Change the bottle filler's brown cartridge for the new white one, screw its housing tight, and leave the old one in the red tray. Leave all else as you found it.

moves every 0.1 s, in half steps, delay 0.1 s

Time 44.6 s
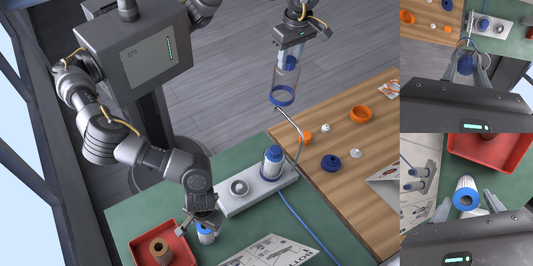C554 R486741332500600501414500551076e432648355 L552652418500600500410500457038e527588478

hold
hold
R499498502500500500460
R500498500500500500460
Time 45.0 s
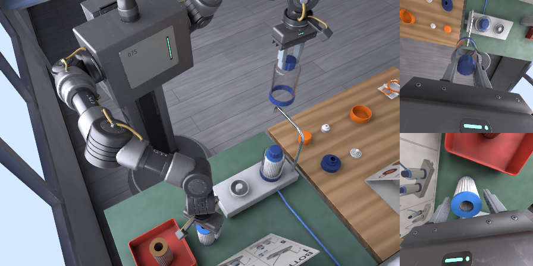C554 R486744332500600500414500551076e432650355 L552652418500600500410500457038e527588478

R500500500500500500460
R500500500500500500460
R499500502500500500490
R499500502500500500490
R500494500500500500490
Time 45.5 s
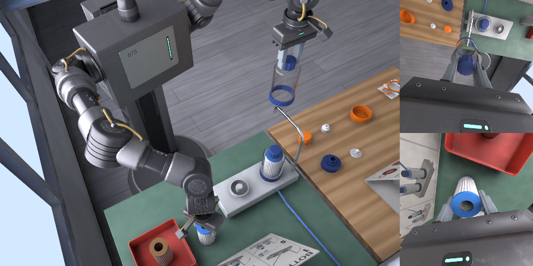C554 R486744333500600500414500551056e432650355 L552652418500600500410500457038e527588478

R501470503
R505442508
R524424532
R544424561
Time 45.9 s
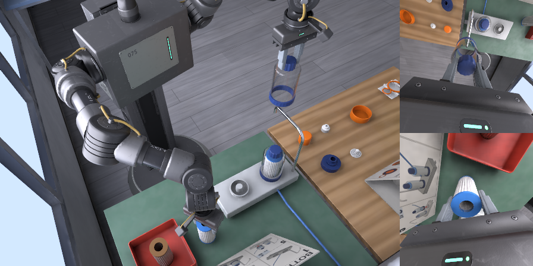C554 R487737333500600500414500551056e432647355 L552652417500600500410500457038e527588478

R563434583
R569444589
R573454591
R571456592
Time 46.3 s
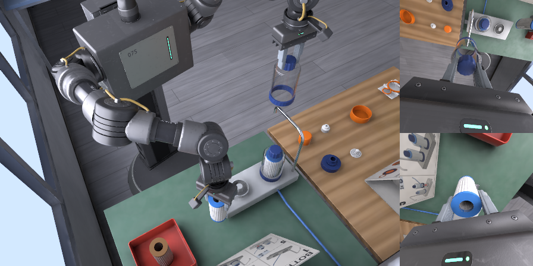C554 R498725348500600500414500551056e439639362 L552652418500600500410500457038e527588478

R573460593
R571468592
R559494577
R543516556
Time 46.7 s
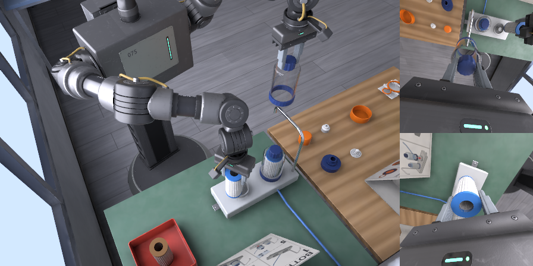C554 R512718366500600501414500551056e450636375 L552652418500600500410500457038e527588478

R522522527
R507512509
L496498499
hold
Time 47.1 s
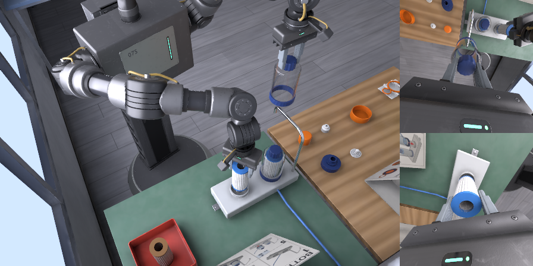C554 R516721371500600501414500551056e456638380 L552652418500600500410500457038e527588478

hold
hold
R502514501
R502530501
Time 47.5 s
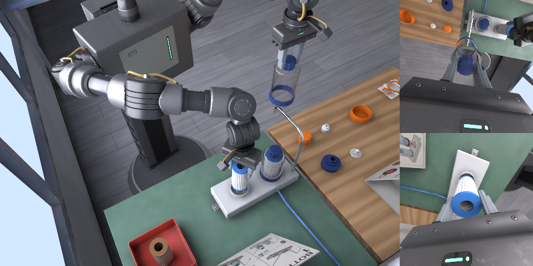C554 R516721371500600500414500551056e456638380 L552652418500600500410500457038e527588478

R499542502
R499542502
R499538502
R500532500
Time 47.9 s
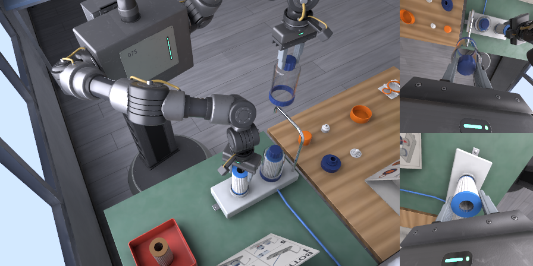C554 R516729371500600500414500551056e456642379 L552652418500600500410500457038e527588479

R500520500
R500510500500500500525
hold
hold
